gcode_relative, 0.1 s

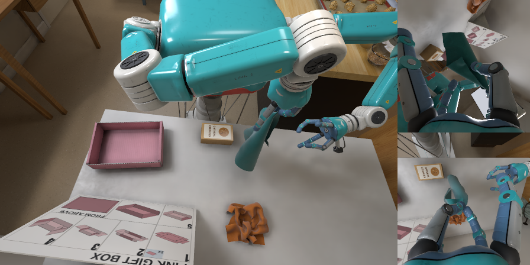R 374 78 1100, -11 22 -97, 86 51 1, 0, tips 0 -5 124, 76 0 121, 0 7 124, -75 0 122. L 389 235 934, 14 -96 -26, 99 14 0, 40, tips 0 27 123, 96 0 108, 0 -26 123, -96 0 109. Base. Camera 619 -178 1488, -46 10 -88, 13 99 5

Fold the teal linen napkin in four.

T1 G91 G1 X1.7 Y-1.8 Z0.2 A-1.4 B-0.6 C-3.1 S0.0
T2 G91 G1 X0.6 Y-0.9 Z-0.4 A0.0 B0.0 C1.1 S39.7
